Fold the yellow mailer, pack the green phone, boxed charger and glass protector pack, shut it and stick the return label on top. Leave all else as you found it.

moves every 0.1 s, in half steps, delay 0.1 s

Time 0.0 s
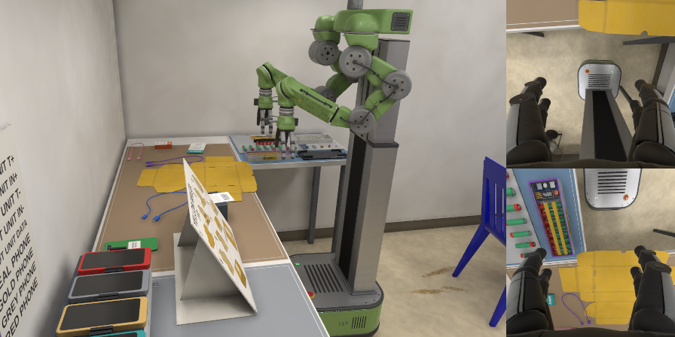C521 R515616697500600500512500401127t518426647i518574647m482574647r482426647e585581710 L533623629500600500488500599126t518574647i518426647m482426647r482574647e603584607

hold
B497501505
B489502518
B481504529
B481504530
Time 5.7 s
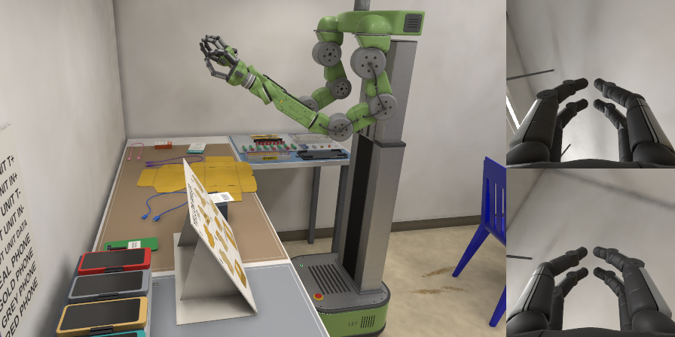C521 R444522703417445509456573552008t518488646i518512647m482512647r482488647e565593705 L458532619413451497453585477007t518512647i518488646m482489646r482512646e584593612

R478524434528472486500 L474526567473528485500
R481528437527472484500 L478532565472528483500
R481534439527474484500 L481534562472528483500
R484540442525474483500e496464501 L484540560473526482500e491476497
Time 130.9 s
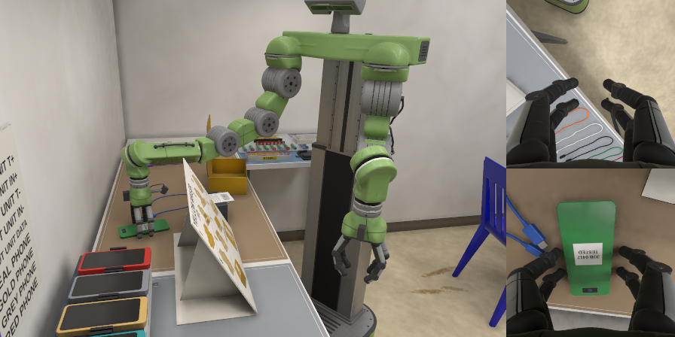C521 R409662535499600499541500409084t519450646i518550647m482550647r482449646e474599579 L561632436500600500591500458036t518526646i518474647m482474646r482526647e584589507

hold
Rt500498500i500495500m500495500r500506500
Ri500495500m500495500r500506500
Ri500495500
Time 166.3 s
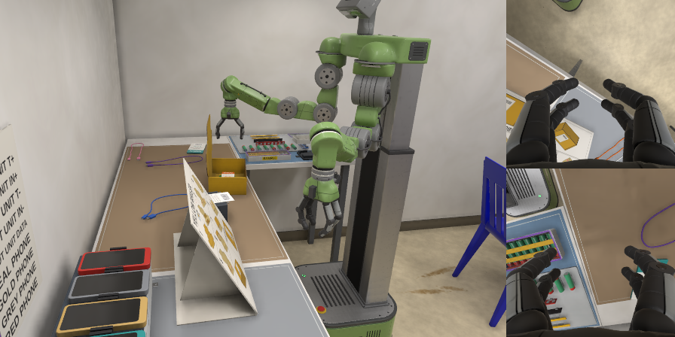C521 R473635722500600499400500501101t519442647i518558647m482558647r482442647e543593698 L546632487500600500572500431036t518526646i518474647m482474646r482526647e582590552

hold
hold
hold
hold
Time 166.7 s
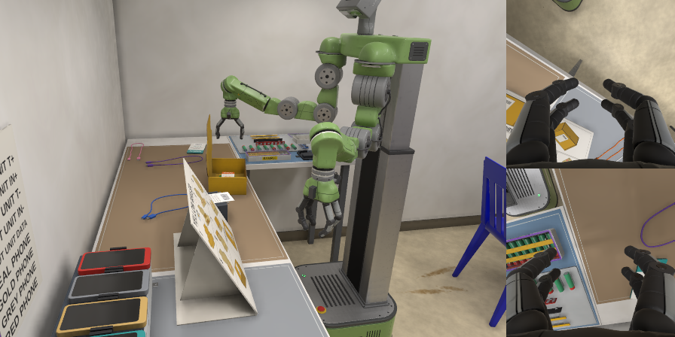C521 R473635721500600499400500501101t519442647i518558647m482558647r482442647e543593698 L546633487500600500572500431036t518526646i518474647m482474646r482526647e582590552

R500500500
hold
hold
hold
B503499500
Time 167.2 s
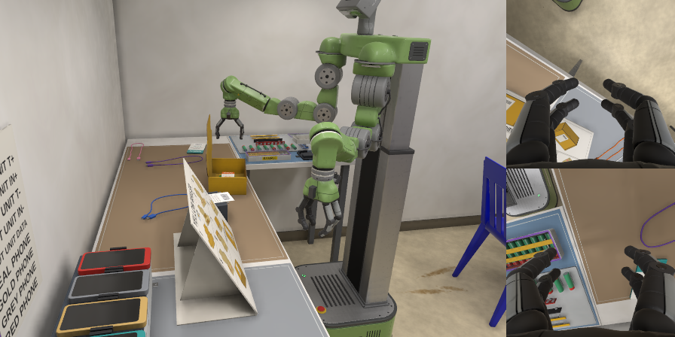C521 R473635721500600499400500501101t519442647i518558647m482558647r482442647e543593698 L545633487500600500572500431036t518526646i518474647m482474646r482526647e582590552

B512495501
B525491501
B537486502
B546483502
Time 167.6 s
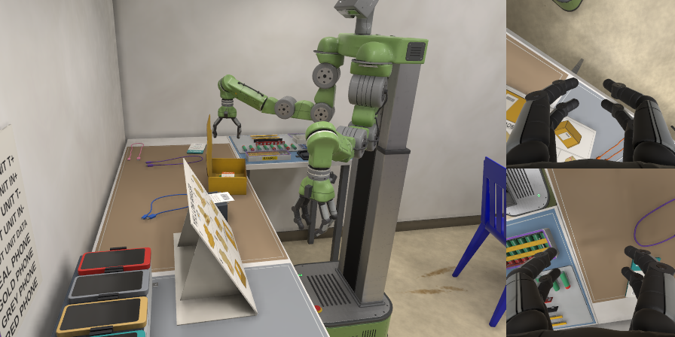C521 R467634722499600499400499501101t519442647i518558647m482558647r482442647e538593699 L541632488499600500573501431036t518526646i518474647m482474646r482526647e577590553

B550481502
B549482502
B542484502
B533487501
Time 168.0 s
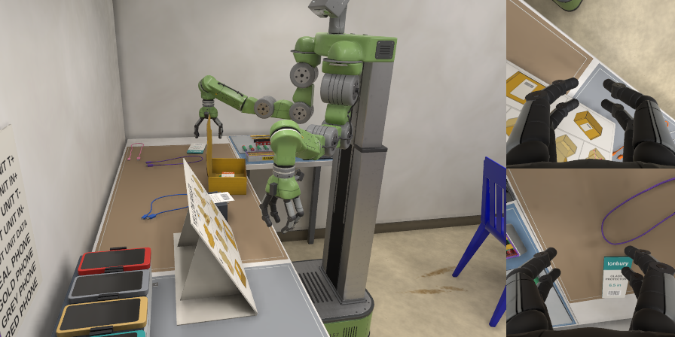C521 R443636725501600499400501500101t519442647i518558647m482558647r482442647e517593702 L518633491501600500573500432036t518526646i518474647m482474646r482526647e557590556

B521492501
hold
hold
hold
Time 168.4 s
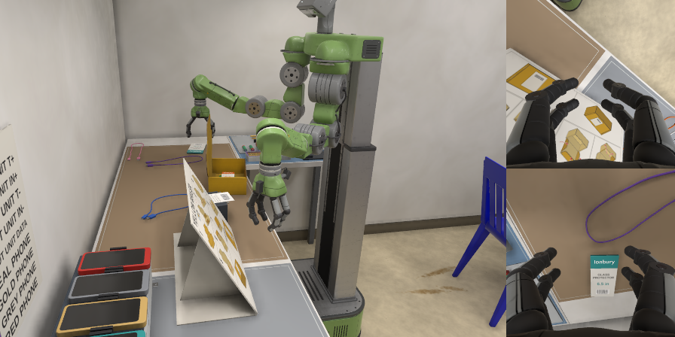C521 R436636726500600499400500500101t519442647i518558647m482558647r482442647e508593703 L511632493500600500573500432036t518526646i518474647m482474646r482526647e548590558

hold
hold
hold
hold
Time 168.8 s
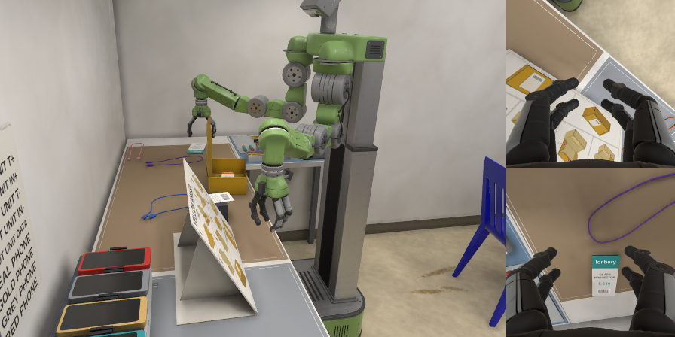C521 R437635726500600499400500500101t519442647i518558647m482558647r482442647e507593703 L512633492500600500573500432036t518526646i518474647m482474646r482526647e548590558

hold
hold
R491512541
R474528584
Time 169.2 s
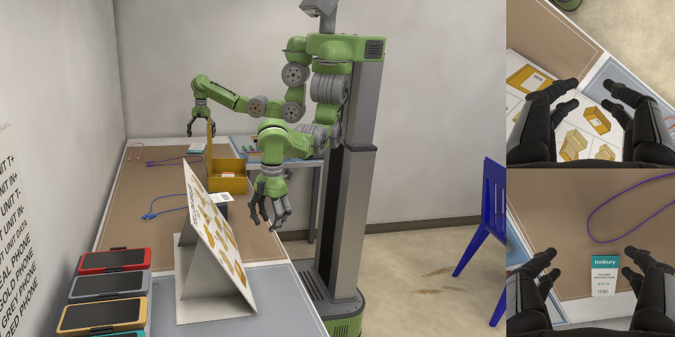C521 R436635726500600499400500500101t519442647i518558647m482558647r482442647e507593703 L512632492500600500573500432036t518526646i518474647m482474646r482526647e548590558

R466536606500502500500
R464536608
R467534608503502503500 L500498503
R471530601503502503500
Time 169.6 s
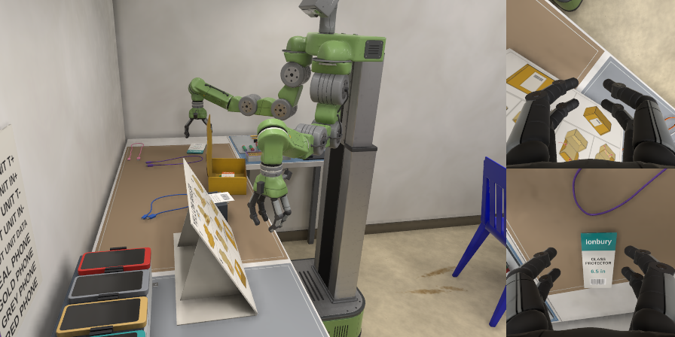C521 R429643747501600499400501500101t519442647i518559647m482558647r482442647e499594713 L512632492500600500573500432036t518526646i518474647m482474646r482526647e548590558

R484518565
hold
hold
hold
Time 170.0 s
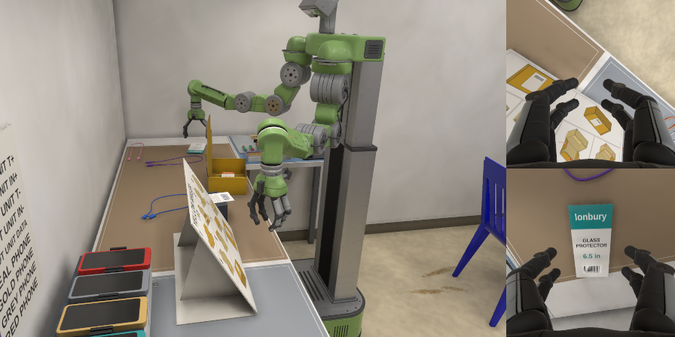C521 R426646758500600499400500501101t519442647i518559647m482558647r482442647e493592721 L512632493500600500573500432036t518526646i518474647m482474646r482526647e548590558

hold
R501498501
hold
hold
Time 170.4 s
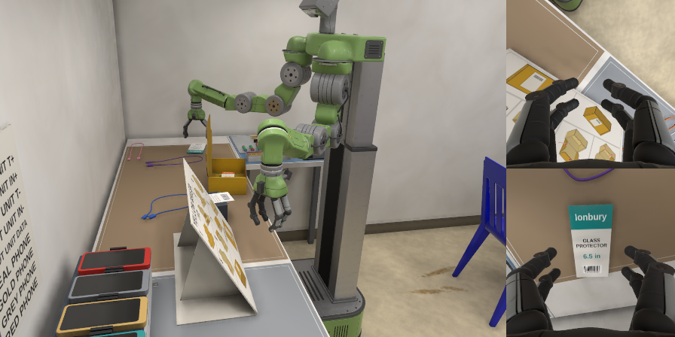C521 R426646758500600500400500501101t519442647i518559647m482558647r482442647e493592721 L512633492500600500573500432036t518526646i518474647m482474646r482526647e548590558

R501498501
hold
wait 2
R500536497
R499568496
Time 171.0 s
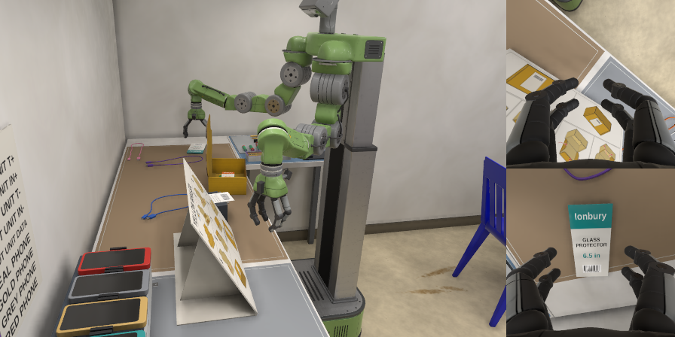C521 R426647758500600500400500501101t519442647i518559647m482558647r482442647e493592721 L512632492500600500573500432036t518526646i518474647m482474646r482526647e548590558

R499572496
R499548499
R501538499
R503532500
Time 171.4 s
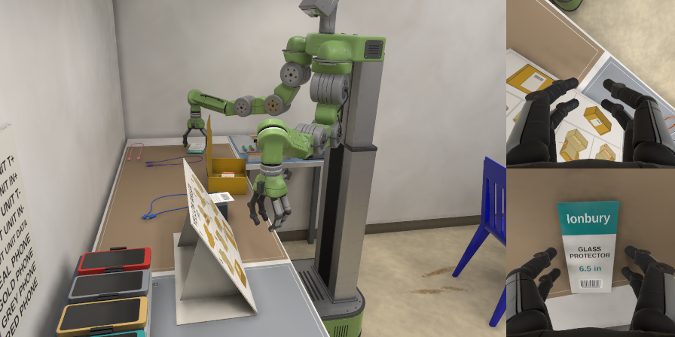C521 R425659757500600500400500501101t519442647i518559647m482558647r482442647e493597721 L512632493500600500573500432036t518526646i518474647m482474646r482526647e548590558

R503520500
hold
hold
Rt500504500i500497500m500497500r500503500
Rt500506500i500495500m500495500r500506500
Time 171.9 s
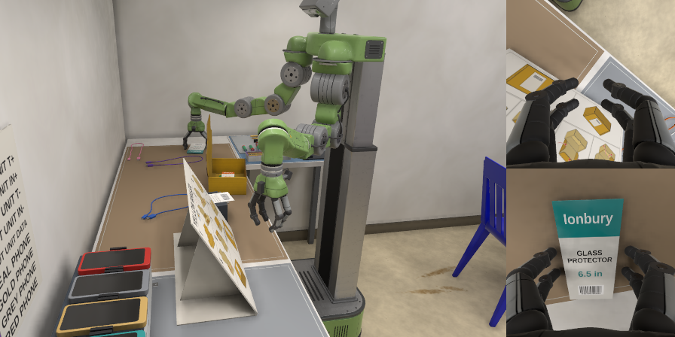C521 R425663757500600500400500501101t519442647i518559647m482558647r482442646e493598721 L512633492500600500573500432036t518526646i518474647m482474646r482526647e548590558

R503504500m500495500
Ri500495500m500494500r500506500
Ri500494500m500494500r500507500
Rm500494500
Rt500502500i500494501m500494501r500507501
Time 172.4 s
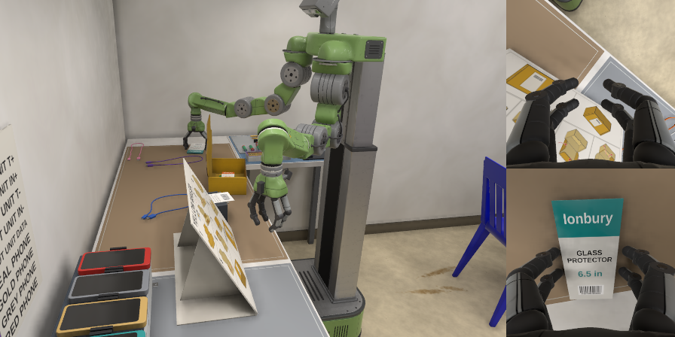C521 R425663757500600500400500501092t519447647i518554646m482553646r482447646e493598721 L512633492500600500573500432036t518526646i518474647m482474646r482526647e548590558

Rt500503500i500494501m500494501r500507501
Rt500503500i500494500m500494500r500507501
Rt500503500i500495500m500495500
Rt500503500i500495500m500499500
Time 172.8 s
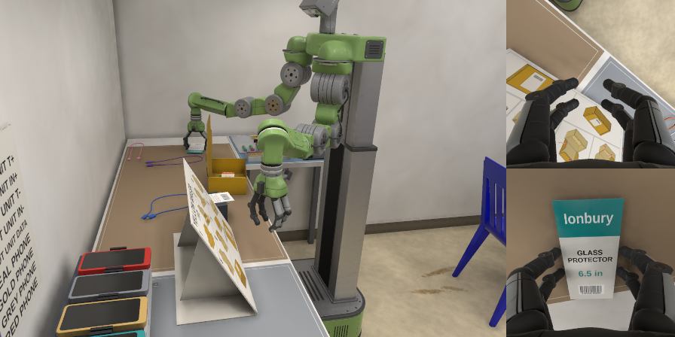C521 R425663757500600500400500501086t519449647i518551647m482549647r482449646e493598720 L512633492500600500573500432036t518526646i518474647m482474646r482526647e548590558

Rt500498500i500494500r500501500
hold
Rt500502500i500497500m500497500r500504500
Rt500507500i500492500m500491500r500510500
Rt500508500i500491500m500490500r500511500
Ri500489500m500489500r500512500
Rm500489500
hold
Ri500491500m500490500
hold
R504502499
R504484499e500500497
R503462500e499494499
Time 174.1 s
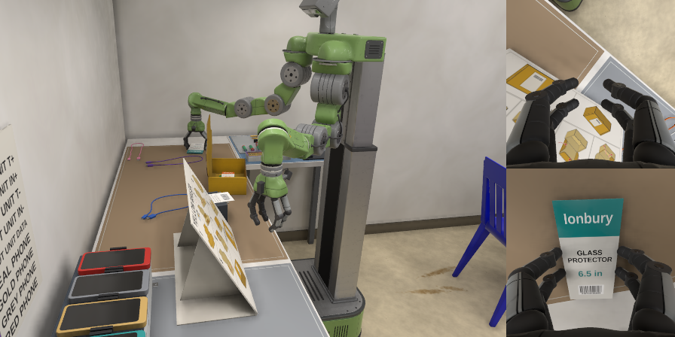C521 R425663757500600500400500501081t519451646i518547646m482547646r482451646e493598720 L512633492500600500573500432036t518526646i518474647m482474646r482526647e548590558

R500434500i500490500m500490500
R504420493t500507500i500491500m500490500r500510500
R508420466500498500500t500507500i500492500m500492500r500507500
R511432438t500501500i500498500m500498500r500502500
